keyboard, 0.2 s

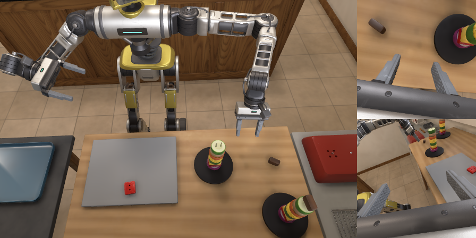R -379 608 532, 93 34 -14, -16 4 -99, 110. L 236 769 416, -3 91 -42, -100 -1 5, 60. Camera 1732, -3 85 53, 100 3 0

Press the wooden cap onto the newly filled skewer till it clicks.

L> d40 f17 s23 e9
